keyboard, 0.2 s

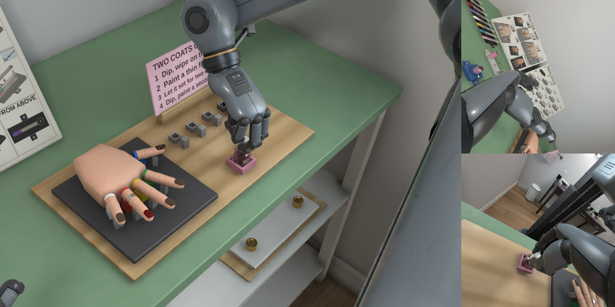R 76 633 698, -1 100 -1, 61 -1 -79, 7, tips 21 35 123, 25 60 124, 6 56 124, -14 43 57. L -212 436 250, 1 -15 99, 96 -28 -5, 96, tips 17 13 122, 29 -106 123, 6 -107 125, -18 -107 121. Base. Camera 702, 6 69 72, 100 -8 0

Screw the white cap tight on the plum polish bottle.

R> x7 thumb -1 -1 0 middle 0 1 1
